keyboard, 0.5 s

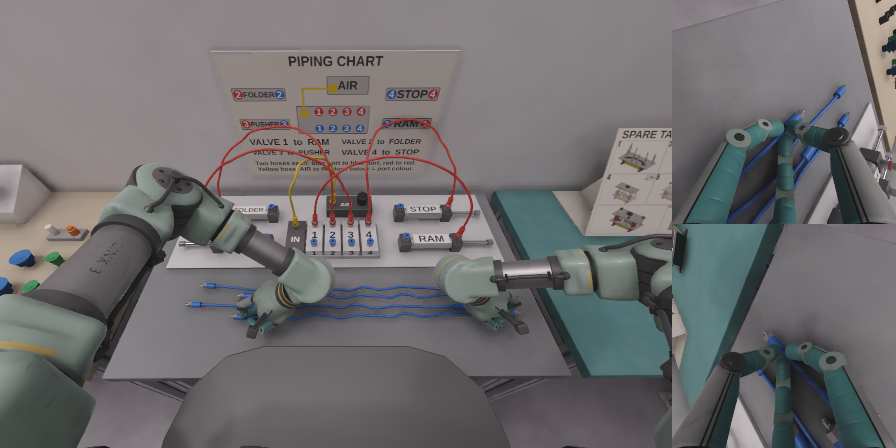R 392 655 272, 67 74 2, -74 67 -2, 7, tips 0 -13 148, 11 4 147, -10 4 147. L -201 655 262, -66 75 0, -75 -66 0, 7, tips 0 13 147, 9 -4 147, -11 -4 146. Base. Head 0 50. Camera 671, 0 77 64, 100 0 0

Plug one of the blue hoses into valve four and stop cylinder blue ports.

R> a4 r39 j3 x7 thumb 0 -2 0 index -5 -3 0 middle 4 -3 0 L> d4 r39 l3 x7 thumb 0 1 1 middle 3 2 1
